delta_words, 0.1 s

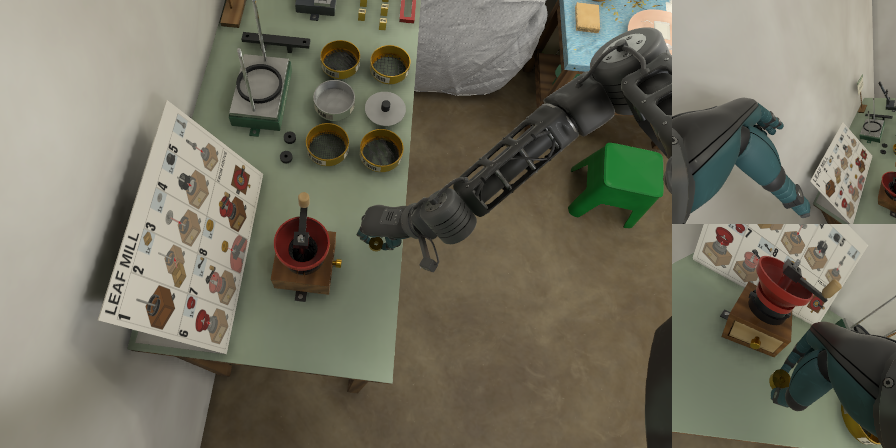R 91 940 345, 0 100 0, -93 0 36, 12, tips 15 28 124, 15 65 125, 7 45 63, -10 43 56. L -214 319 -7, 1 94 33, 69 23 -69, 96, tips 15 12 123, 21 -106 124, 4 -106 125, -13 -107 122. Camera 1022, 1 92 38, 100 -1 0

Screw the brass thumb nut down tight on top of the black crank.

R left 15 up 34 near 2 ccw 9 close 12t501517495i502483495m500499500r500500500 L right 0
